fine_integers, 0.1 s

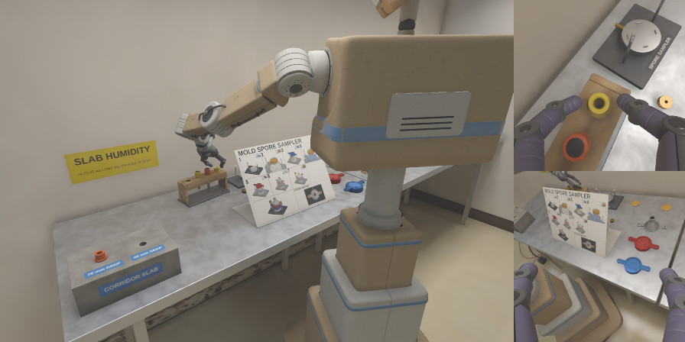R 303 -295 435, 27 76 -58, 80 -52 -30, 126, tips 0 -74 146, 0 74 147. L 527 506 133, 56 -25 -79, -41 -91 0, 36, tips 0 27 146, 0 -26 147. Base. Camera -716 461 584, 92 -11 -37, -12 -99 -1
30277,-29520,43460,-21248,-9561,-8292,12610,0,-7438,14612,0,7362,14674,52714,50584,13312,27824,-5940,9571,3646,0,2663,14556,0,-2643,14663,0,0,0

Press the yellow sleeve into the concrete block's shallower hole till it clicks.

30242,-29525,43470,-21242,-9567,-8306,12610,0,-7436,14613,0,7360,14675,52743,50611,11922,27853,-5929,9584,3650,0,2688,14561,0,-2637,14668,-2,-2,-4
